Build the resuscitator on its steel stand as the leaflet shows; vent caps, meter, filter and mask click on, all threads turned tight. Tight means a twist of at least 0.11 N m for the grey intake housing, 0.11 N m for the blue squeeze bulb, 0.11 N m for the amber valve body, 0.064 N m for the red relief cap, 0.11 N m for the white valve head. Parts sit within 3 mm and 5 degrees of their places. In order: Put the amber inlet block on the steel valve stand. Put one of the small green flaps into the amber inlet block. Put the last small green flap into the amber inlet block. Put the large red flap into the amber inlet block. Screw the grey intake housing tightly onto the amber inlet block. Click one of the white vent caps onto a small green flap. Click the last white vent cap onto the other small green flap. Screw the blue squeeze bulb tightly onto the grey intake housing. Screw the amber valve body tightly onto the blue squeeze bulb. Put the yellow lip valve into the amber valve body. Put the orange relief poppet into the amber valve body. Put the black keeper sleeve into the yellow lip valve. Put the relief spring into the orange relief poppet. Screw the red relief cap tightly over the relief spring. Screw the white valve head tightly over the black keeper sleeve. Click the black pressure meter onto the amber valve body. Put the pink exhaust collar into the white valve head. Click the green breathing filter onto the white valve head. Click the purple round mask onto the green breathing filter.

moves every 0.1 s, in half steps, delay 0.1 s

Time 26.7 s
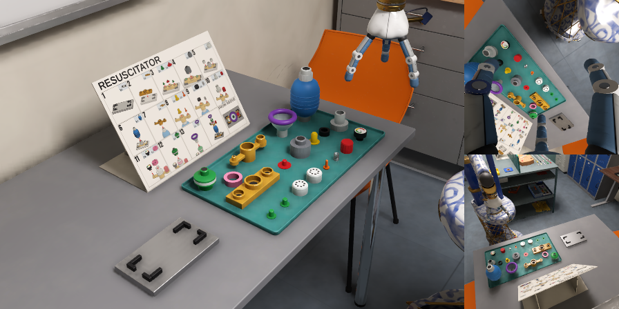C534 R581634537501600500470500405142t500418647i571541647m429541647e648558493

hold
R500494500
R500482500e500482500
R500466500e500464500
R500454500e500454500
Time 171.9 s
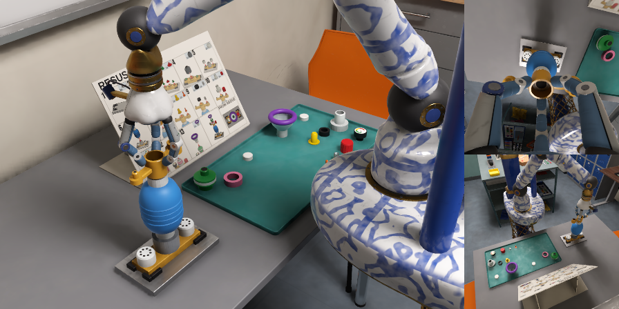C534 R457641467500600500591500542035t500474646i522512646m478513645e534549464

R501506498500566500500e496512437
R503506499500556500500e492528396
R501506498501554498500e487548379
R500506500501548498500e482566382
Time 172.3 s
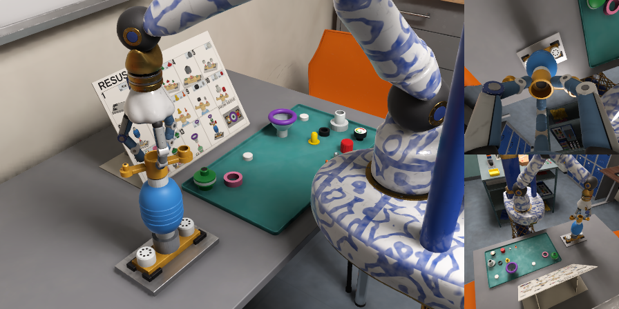C534 R458641467500600500599500488035t500474646i522512645m477512645e533551451

R498504499500542500500e480578393
R498504499500524500500e485556432
R498504499500508500500
hold
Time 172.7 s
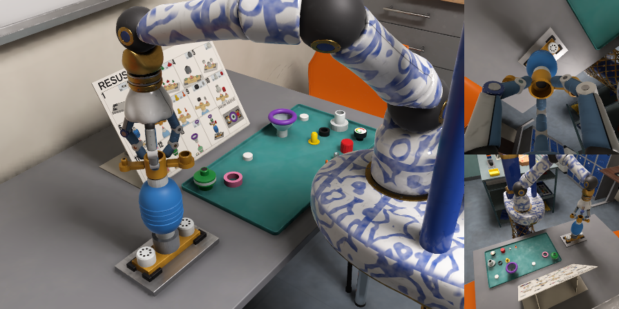C534 R457641467500600501592500460035t500474646i522512645m477512645e530564431

hold
Rt500518492i479487489m521487489
Rt500506498i492495497m508495497
Rt500499500i501500500m499500500
Rt500499500i501500500m499501500
Rt500498500i501500500m499501500
Rt500498500i501500500m498501500
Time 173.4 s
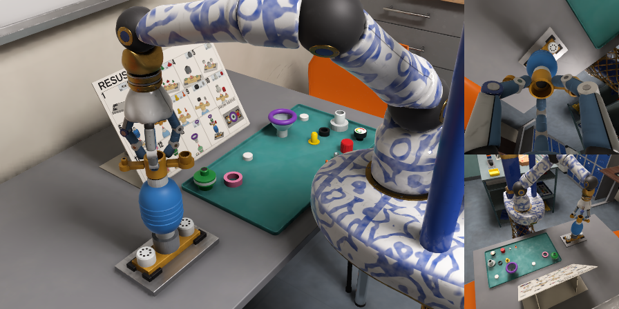C534 R457641467500600501591500459039t500472646i524514646m476513646e529564430

Rt500494500i505503500m495503500
Rt500492500i509506500m493504500
hold
Rt500496501i505503501m496503501
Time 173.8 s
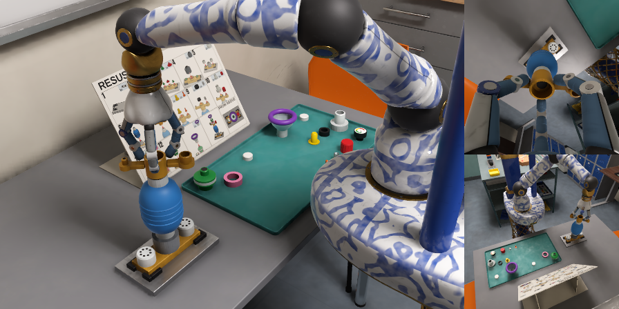C534 R457642467500600500591500459050t500466646i528516646m472516646e529565430

R502498501
R500486500500496500500
R500476500498492499500i499500500
R499476502498480499500
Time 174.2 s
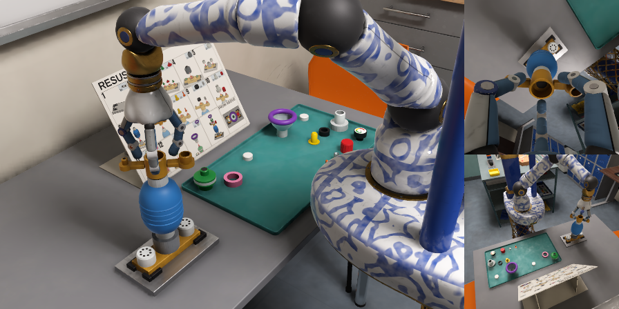C534 R457641467500600500592500461059t500462647i533519647m468519647e530564431

R499482502500464500500
R500490500500440500500
R500496500500416500500
R500498500502402501500
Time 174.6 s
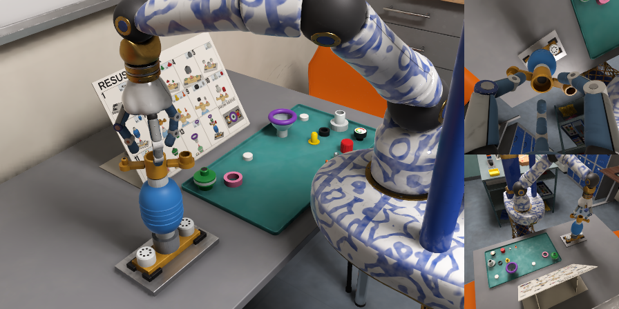C534 R457637467501600500599499486059t500462647i533519647m468519647e530561434

R502498501502396501500e507482522
R502500501500394500500
R500500500500394500500
R500498500500394500500
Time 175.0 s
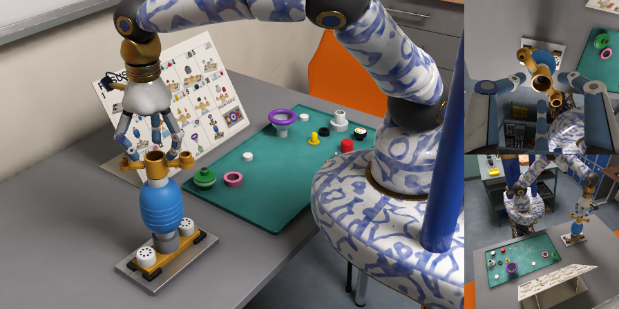C534 R457637467501600500582499558059t500462647i533519647m468519647e532557439

R500498500502392501500
R500500500502392501500
R500500500500394500500
R500500500500394500500e502490523
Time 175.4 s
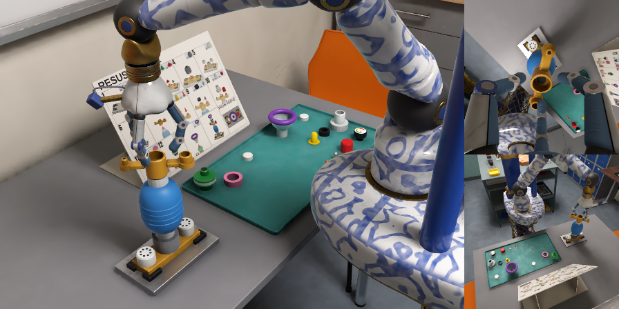C534 R457637467500600501517499599059t500462647i533519647m468519647e534553446

R499498502500394500500
R502500501500392500500
R502498501500394500500
R500500500502392501500
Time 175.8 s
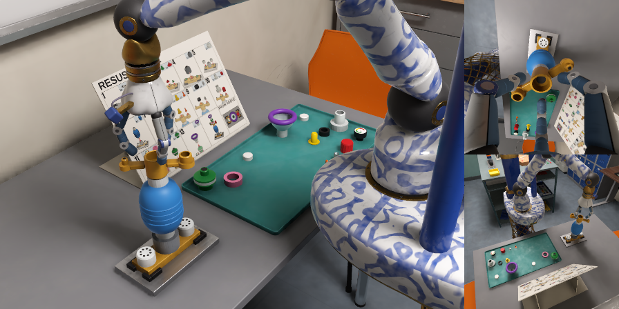C534 R457637467500600500442500581059t500462647i533519647m468519647e534551451

R500500500502394501500
R500500500500394500500e501496517
R500498500500394500500
R500498500500394500500
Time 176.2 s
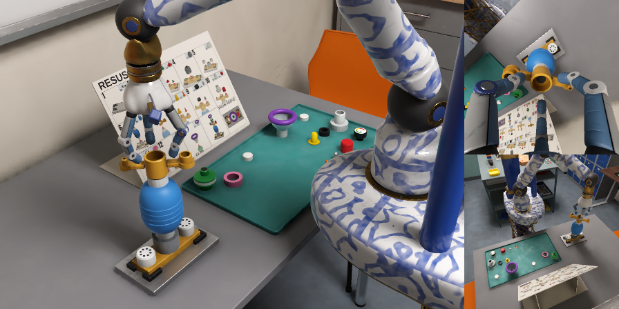C534 R457637467499600500401499516059t500462647i533519647m468519647e535549456

R500498500503394499500
R500500500503392499500
R500500500500392500500
R502500501500394500500
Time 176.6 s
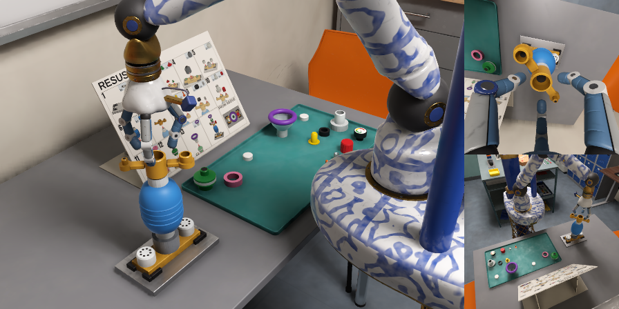C534 R457637467500600500419500441059t500462647i533519647m468519647e535548460

R500500500500392500500e498498513
R500500500502392501500
R500500500502394501500
R501498503503392499500
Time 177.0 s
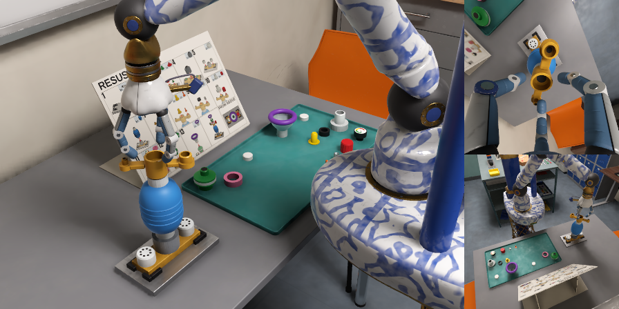C534 R457637467500600499484499401059t500462647i533519647m468519647e535548464

R500498500501392498500
R500500500501392498500
R500500500500398500500
R500500500500420500500
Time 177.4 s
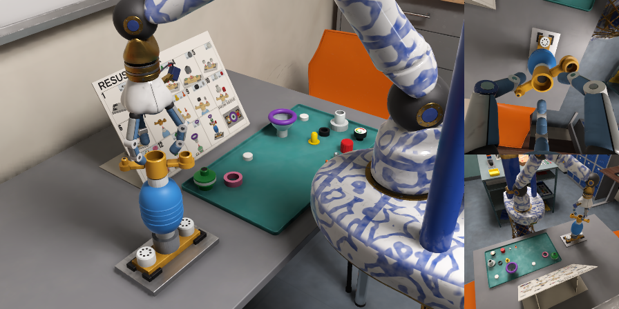C534 R457637467501600500560499420059t500462647i533519647m468519647e534548469

R500500500500446500500e502500501
R500508500500474500500
R501518498
R502520501500500500500
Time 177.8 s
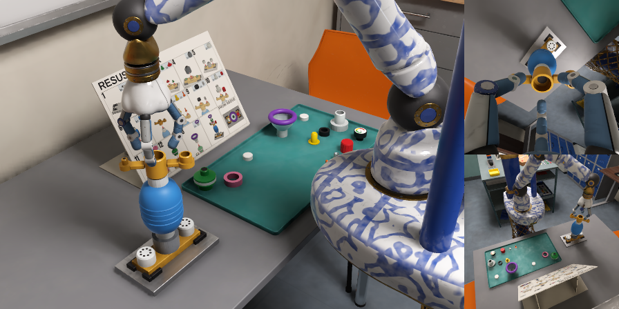C534 R457637467501600500588499452059t500462647i533519647m468519647e534548470

R502516501
R500508500
hold
hold
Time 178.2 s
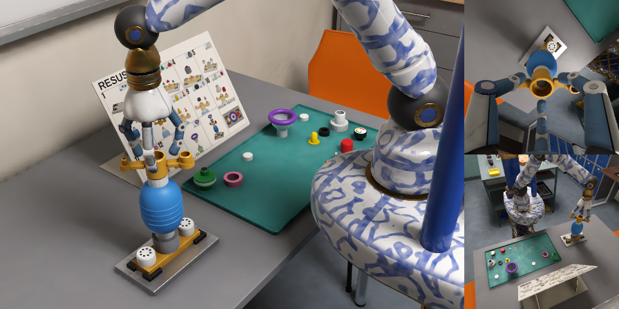C534 R457641467501600500588499452059t500462647i533519647m468519647e533548470

R500500500
Rt500503500i497498500m503498500
R500502500t500509500i492495500m508496500
Rt500513500i489493500m511494500
Rt500512500i489493500m510494500
Rt500507498i491495497m509495497
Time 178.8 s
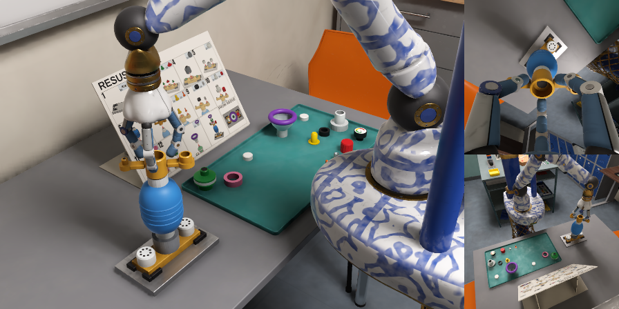C534 R457641467501600500588499452044t500470647i526516647m474515647e533549470

Rt500514494i481489491m518489491
R500500500500502500500t500522488i471483482m528484482
R500500500499518502500t500524488i469483481m529483482
R500500500499542502500t500517492i476487487m523487488
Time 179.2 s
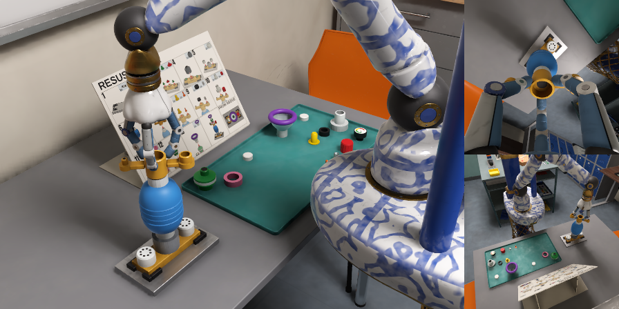C534 R457641467501600500588499452036t500475646i524513647m478513646e533549470

R500498500500572500500t500515494i478489489m520488490
R501498498500596500500
R500500500500606500500t500516492i476489487m522487488
R500500500499608502500t500519491i473488485m525486486
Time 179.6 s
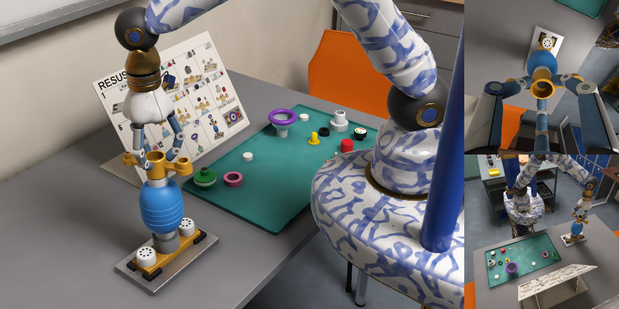C534 R457642467501600500555500417036t500475646i524512647m478513646e533548468

R500500500497608501500t500521490i470486483m527484484e501502477
R501500498497610501500t500522489i469486482m529484482
R500500500500608500500
R500500500500608500500
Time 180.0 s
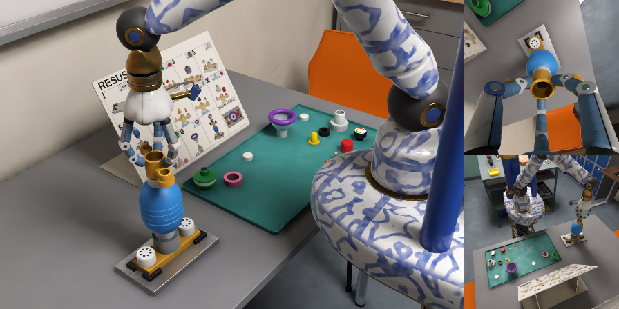C534 R457642467500600499479499402035t500475646i523512646m478513646e533549463

R500500500498610499500
R500500500498610499500
R500500500500610500500e501504474
R500500500500608500500
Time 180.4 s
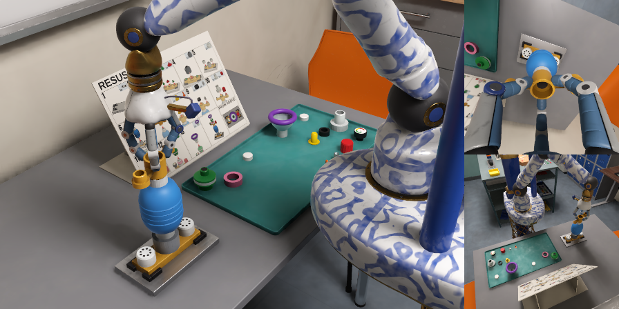C534 R457642467500600499415500448035t500476645i523513646m478513646e533549459

R501500498499606502500
R500500500499608502500
R500500500500608500500e497510472
R498500499498608499500
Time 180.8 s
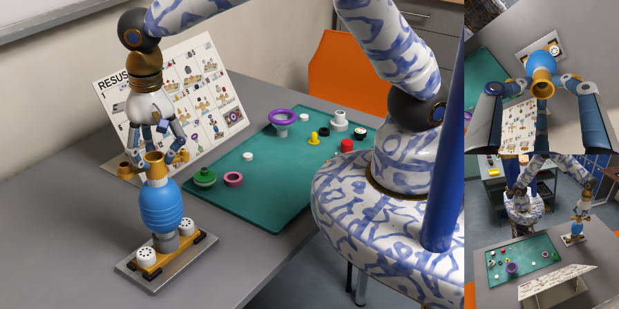C534 R457642467499600500403499524035t500476645i523513646m478513646e533550454

R498500499499608502500
R500502500500608500500
R500502500500608500500t500521490i468486481e497512469
R500502500499606502500
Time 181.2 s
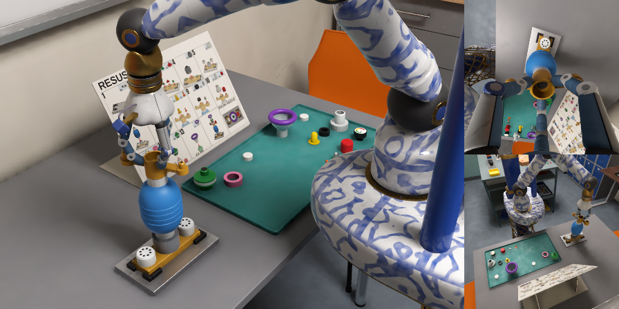C534 R457642467500600501450499587035t500476645i523513646m478513646e533552449

R500502500499608502500
R502502501498608499500e494518469
R500502500498608499500
R500502500500608500500
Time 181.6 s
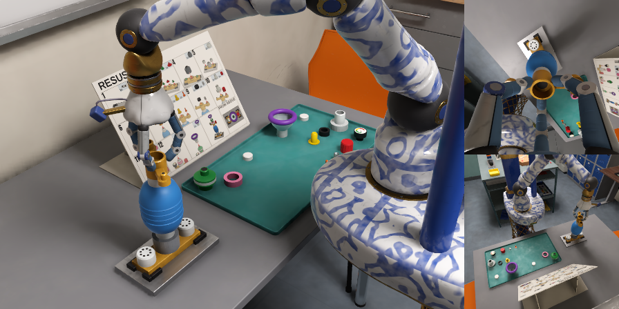C534 R457642467500600500527500596035t500476645i523513646m477513646e532555442

R501502503500608500500
R500502500500606500500e494524469
R500502500500588500500
R502502501500570500500i467488481
